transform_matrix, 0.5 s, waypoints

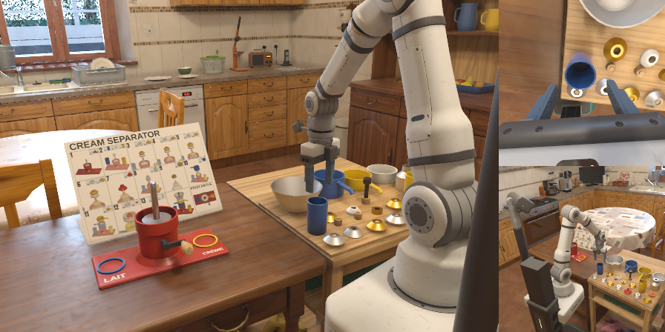R 453 -105 157, -1 0 -100, 6 -100 0, 72. Base. Camera -256 676 582, 75 -57 -33, -61 -79 -3
matrix: 0.998 0.064 -0.008 0.453 0.064 -0.998 -0.001 -0.105 -0.008 0.001 -1.000 0.157; gripper: 0.072
base: 0.000 0.000 0.000

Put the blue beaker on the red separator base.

matrix: 0.997 0.072 -0.001 0.456 0.072 -0.997 0.005 -0.103 -0.001 -0.005 -1.000 0.092
